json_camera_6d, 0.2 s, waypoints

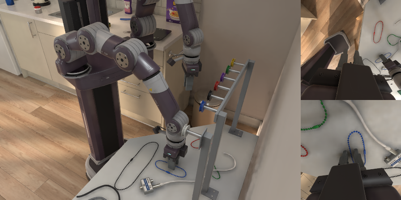R 92 254 922, 0 80 60, -50 52 -69, 22. L 167 -63 1029, 1 80 60, 10 59 -80, 22. Base. Camera 1567, -1 -80 -60
{"right": {"position": [0.092, 0.254, 0.922], "rotation": [0.866, 0.296, -0.404, -0.501, 0.518, -0.694], "gripper": 0.022}, "left": {"position": [0.167, -0.063, 1.029], "rotation": [0.995, -0.069, 0.078, 0.104, 0.594, -0.798], "gripper": 0.022}, "base": [0.000, 0.000, 0.000]}

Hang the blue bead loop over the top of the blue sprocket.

{"right": {"position": [0.092, 0.255, 0.923], "rotation": [0.865, 0.298, -0.402, -0.501, 0.517, -0.694], "gripper": 0.012}, "left": {"position": [0.168, -0.063, 1.029], "rotation": [0.995, -0.069, 0.078, 0.104, 0.595, -0.797], "gripper": 0.022}, "base": [0.000, 0.000, 0.001]}
